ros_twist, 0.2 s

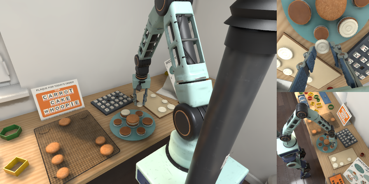R 488 -147 101, 14 -8 -99, 51 86 0, 40. Base. Camera -157 360 647, 69 -53 -50, -59 -80 3

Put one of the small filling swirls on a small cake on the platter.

twist: {linear: {x: -0.050, y: 0.035, z: -0.011}, angular: {x: 0.00, y: 0.00, z: 0.02}}
gripper: {position: 0.038}
cmd_vel: {linear: {x: 0.000, y: 0.000}, angular: {z: 0.00}}
